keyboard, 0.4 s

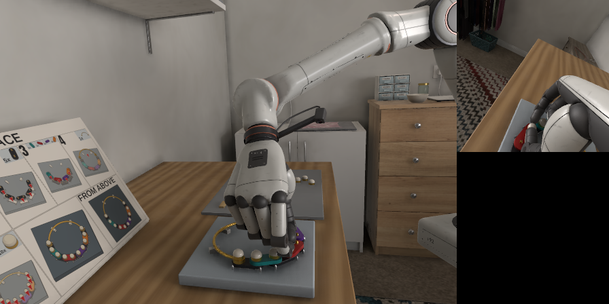R 85 294 522, 19 98 -7, -31 0 -95, 2, tips 25 49 154, 26 81 156, 9 64 89, -15 61 79, -31 59 72. Base. Camera 334, -1 22 98, 100 6 0

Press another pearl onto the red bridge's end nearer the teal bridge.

> r7 w1 x2
